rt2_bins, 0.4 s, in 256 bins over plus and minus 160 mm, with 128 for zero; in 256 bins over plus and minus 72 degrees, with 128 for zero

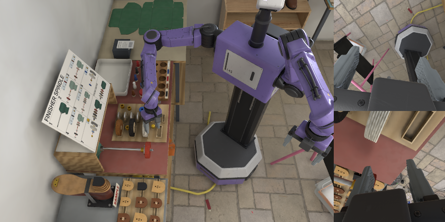R 556 -205 128, 19 14 -97, -96 24 -15, 55. L 423 413 493, 0 0 -100, 0 -100 0, 94. Camera 1018 396 1347, -40 -42 -82, -69 73 -4

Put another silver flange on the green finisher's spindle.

0 101 112 118 116 131 154 107 128 128 128 128 128 128 0
